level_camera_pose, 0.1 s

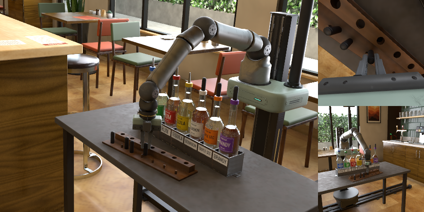R -9 690 1538, 0 100 0, 100 0 1, 16. Base. Camera 749, 2 32 95, 100 -6 0
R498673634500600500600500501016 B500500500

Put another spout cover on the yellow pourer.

R498665635500600500600500501000
